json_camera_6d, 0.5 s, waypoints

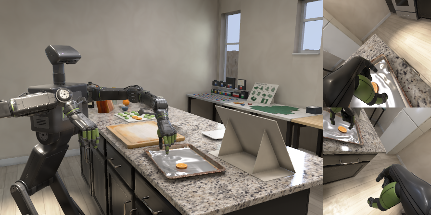R -302 156 1166, 0 98 18, 92 8 -39, 30, tips 15 15 125, 15 78 125, 7 44 74, -9 41 66, -21 39 60. L 11 198 1332, 0 98 18, -36 -17 92, 41, tips 15 -8 124, 15 -85 125, 6 -43 74, -10 -40 66, -21 -39 60. Base. Camera 534, 0 -98 -18
{"right": {"position": [-0.302, 0.156, 1.166], "rotation": [0.398, -0.164, 0.903, 0.917, 0.076, -0.391], "gripper": 0.030, "thumb": [0.015, 0.015, 0.125], "index": [0.015, 0.078, 0.125], "middle": [0.007, 0.044, 0.074], "ring": [-0.009, 0.041, 0.066], "little": [-0.021, 0.039, 0.060]}, "left": {"position": [0.011, 0.198, 1.332], "rotation": [-0.934, 0.062, -0.351, -0.357, -0.167, 0.919], "gripper": 0.041, "thumb": [0.015, -0.008, 0.124], "index": [0.015, -0.085, 0.125], "middle": [0.006, -0.043, 0.074], "ring": [-0.010, -0.040, 0.066], "little": [-0.021, -0.039, 0.060]}, "base": [0.000, 0.000, 0.000]}

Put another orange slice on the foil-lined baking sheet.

{"right": {"position": [-0.302, 0.156, 1.166], "rotation": [0.398, -0.164, 0.902, 0.917, 0.076, -0.391], "gripper": 0.030, "thumb": [0.016, 0.016, 0.125], "index": [0.015, 0.078, 0.125], "middle": [0.007, 0.044, 0.074], "ring": [-0.009, 0.041, 0.066], "little": [-0.021, 0.039, 0.059]}, "left": {"position": [-0.021, 0.170, 1.505], "rotation": [-0.841, 0.101, -0.531, -0.541, -0.150, 0.828], "gripper": 0.044, "thumb": [0.014, -0.006, 0.124], "index": [0.015, -0.087, 0.125], "middle": [0.006, -0.043, 0.074], "ring": [-0.010, -0.041, 0.066], "little": [-0.022, -0.039, 0.059]}, "base": [0.000, 0.000, 0.000]}
